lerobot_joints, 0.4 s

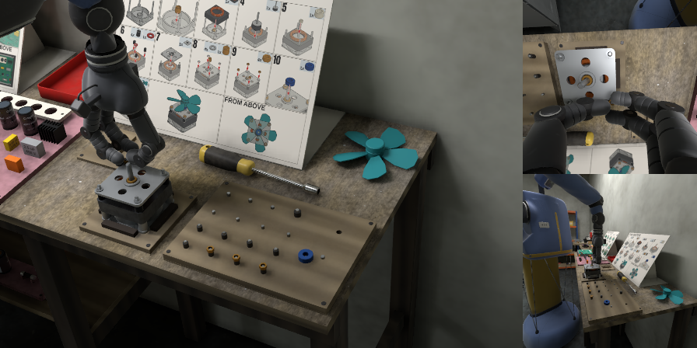R joints 112 15 -109 117 -70 13 50, 605 59 62, -1 -1 -100, -78 63 0, 0, tips 0 -11 158, 15 10 160, -15 4 157. Torso joints 575. Camera 787 -917 766, 2 79 -62, 99 -9 -7
{"j1.pos": 111.7, "j2.pos": 14.8, "j3.pos": -108.7, "j4.pos": 116.8, "j5.pos": -69.6, "j6.pos": 13.4, "j7.pos": 49.8, "grip.pos": 0, "thumb_x.pos": 0.0, "thumb_y.pos": -10.8, "thumb_z.pos": 158.0, "index_x.pos": 15.2, "index_y.pos": 10.0, "index_z.pos": 160.1, "middle_x.pos": -15.2, "middle_y.pos": 4.2, "middle_z.pos": 157.5, "t1.pos": 574.9}

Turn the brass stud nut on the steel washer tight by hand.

{"j1.pos": 111.2, "j2.pos": 14.8, "j3.pos": -108.1, "j4.pos": 116.6, "j5.pos": -70.1, "j6.pos": 13.0, "j7.pos": 59.4, "grip.pos": 0, "thumb_x.pos": 0.0, "thumb_y.pos": -13.6, "thumb_z.pos": 157.6, "index_x.pos": 15.2, "index_y.pos": 12.4, "index_z.pos": 159.3, "middle_x.pos": -15.2, "middle_y.pos": 12.2, "middle_z.pos": 159.1, "t1.pos": 574.9}
